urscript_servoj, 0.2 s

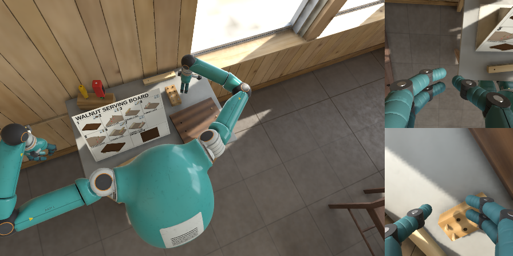R joints 82 77 -45 105 86 -96 -104, 516 -301 91, 4 -1 -100, -87 49 -4, 48, tips 0 -33 145, 12 32 147, -12 32 147. L joints 132 126 -67 124 -56 116 -54, 281 413 308, 1 0 -100, 0 -100 0, 8, tips 0 13 146, 12 -12 147, -12 -12 147. Torso joints 375. Base. Camera -176 67 1359, 32 -22 -92, -38 -92 9
servoj([1.4320, 1.3385, -0.7801, 1.8309, 1.5001, -1.6740, -1.8169]) # right
rq_move(158) # right
set_thumb([0.000, -0.033, 0.145]) # right
set_index([0.012, 0.032, 0.147]) # right
set_middle([-0.012, 0.032, 0.147]) # right
servoj([2.3081, 2.1976, -1.1650, 2.1710, -0.9736, 2.0162, -0.9446]) # left
rq_move(238) # left
set_thumb([0.000, 0.013, 0.146]) # left
set_index([0.012, -0.012, 0.147]) # left
set_middle([-0.012, -0.012, 0.147]) # left
set_torso([0.375])
set_base([0.000, 0.000, 0.0000])

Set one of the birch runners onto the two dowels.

servoj([1.5047, 1.2376, -0.8133, 1.7038, 1.4527, -1.7028, -2.0055]) # right
rq_move(157) # right
set_middle([-0.012, 0.032, 0.146]) # right
servoj([2.3079, 2.1981, -1.1659, 2.1707, -0.9736, 2.0152, -0.9455]) # left
